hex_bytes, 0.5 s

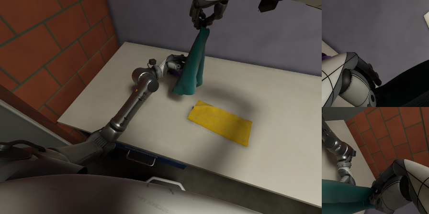R 139 204 469, 12 87 48, -97 -1 24, 0, tips 19 49 131, 24 65 136, 6 62 135, -12 56 132. L 132 409 531, 99 6 -9, -9 -1 -100, 18, tips 16 -34 134, 25 -68 135, 7 -69 135, -11 -69 131. Base. Head 12 55. Camera 1437, 0 82 57, 100 0 0

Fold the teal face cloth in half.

800800800800800800FFF800800800800800800800800800800800800800800800800800800E1C7FE8108127FD81180580082B7FF801834800800800800800800
